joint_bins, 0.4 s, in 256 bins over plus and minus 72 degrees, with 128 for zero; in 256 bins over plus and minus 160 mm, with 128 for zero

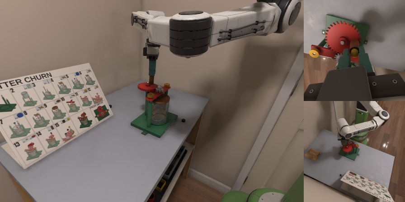R joints -68 79 88 108 -80 -96 -65, 737 99 251, -1 0 -100, 44 -90 -1, 22. Torso joints 581. Base. Camera 359 724 472, 45 -76 -46, -84 -53 6

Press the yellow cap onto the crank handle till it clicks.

128 130 125 128 126 126 128 59 128 128 128 128
